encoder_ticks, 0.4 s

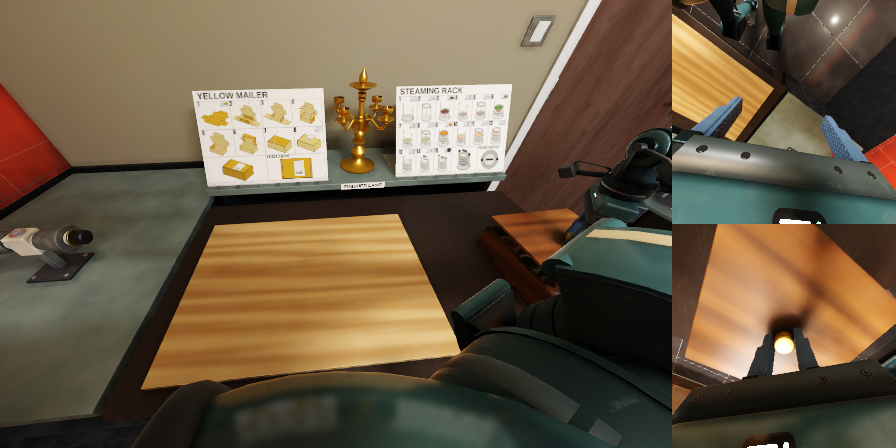R joints 103 122 -93 89 -97 98 -58, 143 -684 126, 1 0 -100, 40 -92 0, 27. L joints 4 136 39 114 150 -99 45, 263 234 419, 0 0 -100, 0 100 0, 110. Torso joints 333. Base. Head -30 42. Camera 102 -42 488, 64 -37 -67, -50 -87 0
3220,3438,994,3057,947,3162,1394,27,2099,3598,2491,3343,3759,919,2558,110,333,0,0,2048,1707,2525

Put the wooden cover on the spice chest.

3215,3439,974,3039,944,3136,1377,14,2099,3596,2490,3343,3758,919,2558,110,334,0,0,2048,1709,2525
